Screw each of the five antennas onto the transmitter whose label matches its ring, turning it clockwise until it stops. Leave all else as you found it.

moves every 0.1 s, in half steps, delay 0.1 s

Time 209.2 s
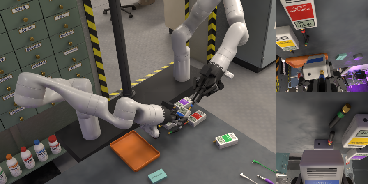C536 R523723497562558553436500577044e399651463 L540710508438557447550477417008e594628620

L500502500460534468500
L500502498460534468500
L500502498460536468500
L500502498460536466500
L500502500458536466500
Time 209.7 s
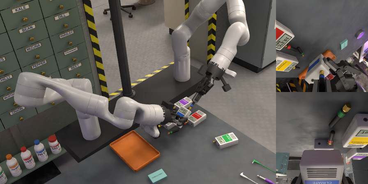C536 R523723497562558553436500577044e399651463 L540710508438557447507436423008e600632621

L500502500458538466500
L500502498458538464500
L500502498456538464500
L500502498456540464500
L500502498456540464500
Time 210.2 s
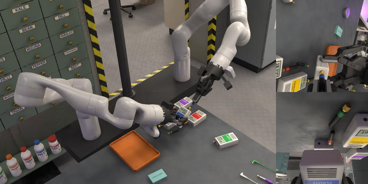C536 R523723497562558553436500577044e399651463 L540710508438558447458418461008e607637622

L500502500454540462500e536532500
L500502500454542462500e536534500
L500502498454542462500
R500500500 L500502498454542462500
L500500500452542462500
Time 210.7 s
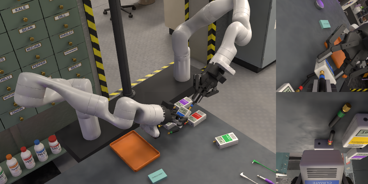C536 R523722497562558553436500577044e399651463 L540710508438558447425437519008e615644622

L500502498452544462500
L500502498454544460500
L500500498452544460500
L500500500452542462500
L500502500454542462500
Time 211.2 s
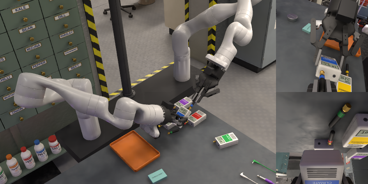C536 R523722497563558553436500577044e399651463 L540710508438557446429488570008e622653621

L500502500454542460500
L500500498454542462500
L500500500456540464500
L500500500456540464500
L500500500456538464500
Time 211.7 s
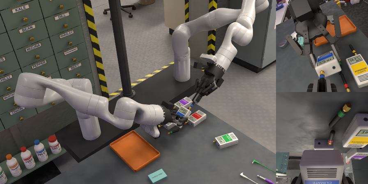C536 R523722497562558553435500576044e399651463 L540710508438557447468544584008e627662619

L500502498458538466500
L500500498460538466500
L500500498460536466500
L498500500460536468500
L500502500460536468500
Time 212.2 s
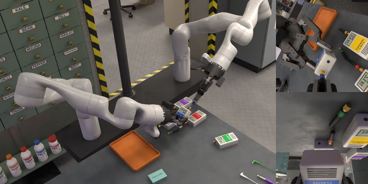C536 R523722497562558553436500576044e399651463 L540710508438557447518577562008e631672616

L500500500462534468500
L500500500465530472500e509534488
L500500500473524479500
L500500500488512491500
hold
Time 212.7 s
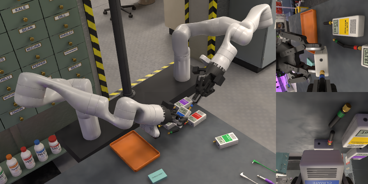C536 R523723497562558553436500576044e399651463 L540711508438557446551582527008e633679614

hold
L500500500500500500511
hold
hold
hold
hold
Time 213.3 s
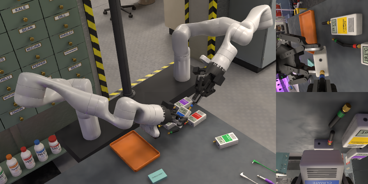C536 R523723497562558553435500576044e399651463 L540711507438557447551581527014e633679614

hold
L498500500506494506500
L498500500519482517500
L500500500531472525500
L502500500537466530500e489458515
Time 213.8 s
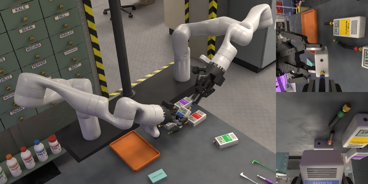C536 R523723497562558553435500576044e399651463 L539711507438557446541582540019e632676615

L500500500538464534500e489458515
L500500500540464534500
L500500500540464534500
L500498500540462536500
L502500500542462536500
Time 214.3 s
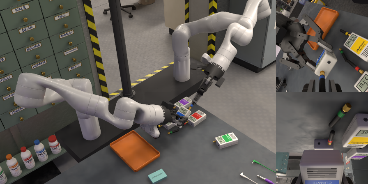C536 R523723497562558553435500576044e399651463 L539711507438557447500568573019e629667618

L500500500542462536500
L500500500542460536500
L500500502544460536500
L502500500544460538500
L500500500544458540500
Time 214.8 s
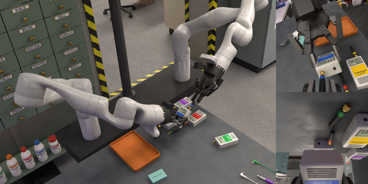C536 R523723497562558553435500576044e399651463 L540710508438557447447520583019e623655621

L500500500546458540500
L498500500546458540500
L500500500546458540500
L500500502548458540500
L500500500548458540500
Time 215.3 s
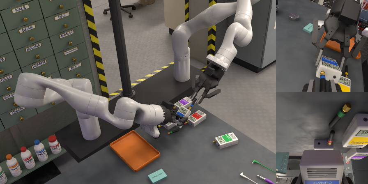C536 R523723497562558553435500576044e399651463 L540711508438557446422462550019e617646622

L500500500546458540500
L500500500546458538500
L500500500546458538500
L500500500546458538500
L500502500544460538500
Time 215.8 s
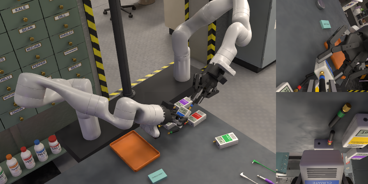C536 R523723497562558553435500576044e399651463 L540711507438557447437423491019e609639622

L498498500544460536500
L500500500544460536500e476480499
L500498500542462536500
L502502500542462536500
L498498500542462536500
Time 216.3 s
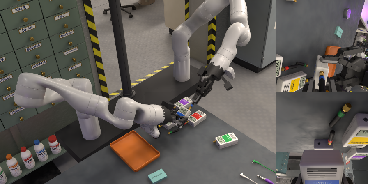C536 R523723497562558553435500576044e399651463 L540711507438557446480422441019e603633621

L500502500542462534500
L500500500540464534500
L500500500540464534500
L500500500540464532500
L498500500540466532500
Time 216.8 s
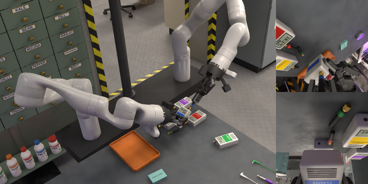C536 R523723497562558553435500576044e399651463 L540711507438557446529453417019e595628620

L500502500540466532500e455478488
L500502500540464534500e439472485
L498498500540462534500e433474483
L502500500542462534500e437478481
L500498500540464534500e441484481
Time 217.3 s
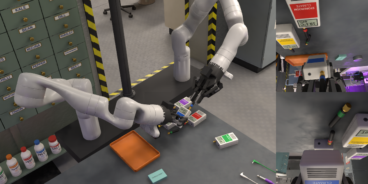C536 R523723497562558553435500576044e399651463 L540711507438557446566501425019e580622616

L500500500540464532500e447488480
L500500500538466532500e451492480
L500500500538466532500e453494480
L500500500535468530500e457496482
L498500500535468528500e459498482
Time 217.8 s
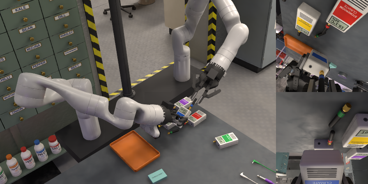C536 R523723497562558553435500576044e399651463 L540710508438557446578548460019e566620611

L500502500535468530500e459500480
L500500500535468530500e461502480
L500502500535468528500e463502480
L498502498533470528500e461504480
L498502500533470528500e465506480
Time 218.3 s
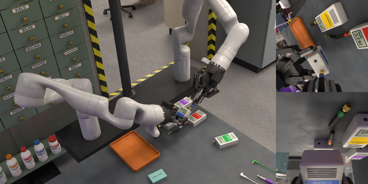C536 R523723497562558553435500576044e399651463 L540710508438557447566575505019e555620605

L500502500533470528500e479504487
L500500500529474525500e492502494
L502502500517484515500
hold
hold
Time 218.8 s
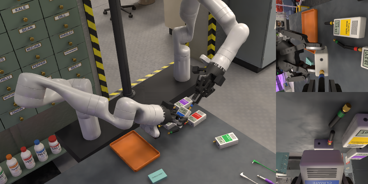C536 R523723497562558553435500576044e399651463 L540711508438557446544582536019e552621604

L500500500500502498481
hold
L500500498500500500500
L500500500
hold
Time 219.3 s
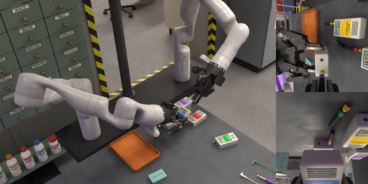C536 R523723497562558553435500576044e399651463 L540711507438557447545582536008e552621604

hold
L500500500496502498500
L500500500483514487500
L500500500473526477500
L500500500467530472500e520498509
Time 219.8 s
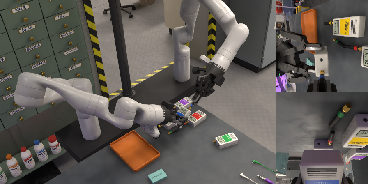C536 R523723497562558553435500576044e399651463 L540711508438557447553581525008e553621604

L500502500467530472500e533496518
L500500500467530472500e539496520
L500500500465532470500e539498520
L500500500465532470500e539498518
L500500500465532470500e541500518
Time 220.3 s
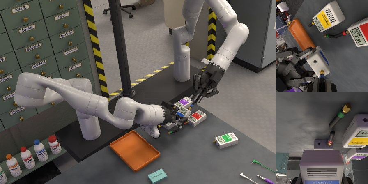C536 R523723497562558553435500576044e399651463 L540711507438557446575563480008e563620609

L500500500465532470500e543502518
L502502500465532470500e545504518
L502502500463534470500e547506518
L502502500462534468500e549510518
L500500500462534468500e553512520
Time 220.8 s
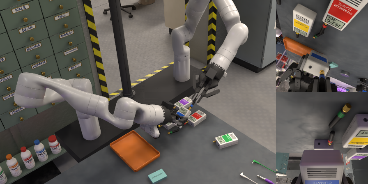C536 R523723497562558553435500576044e399651463 L540711507438557447575525439008e575621614

L500500500460536466500e557516519
L502502500458538464500e563522519
L502500500458538466500e565526517
L502500500460536468500e553522512
L502500500461534470500
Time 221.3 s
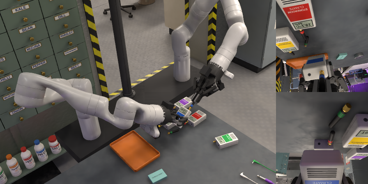C536 R523723497562558553436500577044e399651463 L540711507438558447548474416008e591626619

L500502500461534470500
L500502500460534468500
L500500500462534468500
L502500500462536468500
L502500500460536466500
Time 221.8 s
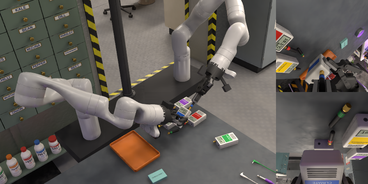C536 R523723497562558553436500576044e399651463 L539711508438557447509438422008e596629620

L502500500458536466500
L502500500458536466500
L502500498458538466500
L500500498456538464500
L500500500456538464500
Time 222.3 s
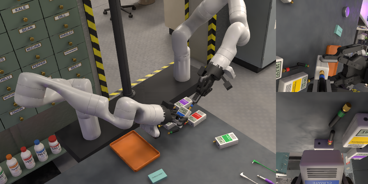C536 R523723497563558553436500577044e399651463 L540711507438558447457418462008e604634621

L500500500456538464500
L502500500454542464500
L502500500454542462500
L502500500454542462500
L500500500454542462500
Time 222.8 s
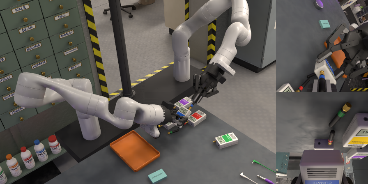C536 R523722497562558553436500577044e399651463 L540711508438558447425437520008e611641622

L500500498452542462500e536536498
L500500500452544460500e534538498
L502500500452544460500
L500500500452544462500
L500500500454542462500
